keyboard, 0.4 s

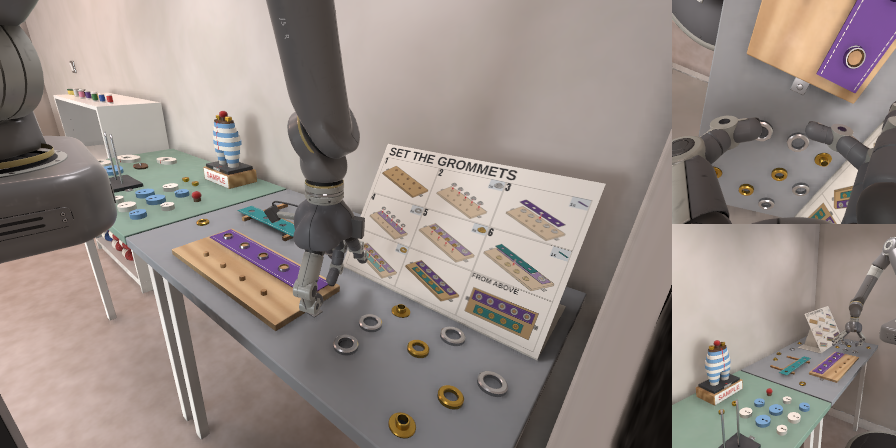R -15 366 517, 0 100 0, 36 0 93, 47, tips 0 -37 158, 30 121 161, 0 34 160, -30 124 158. Camera 435, 1 41 91, 100 -1 0

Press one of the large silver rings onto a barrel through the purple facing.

> d21 f5 s30 q3 index 0 2 -2
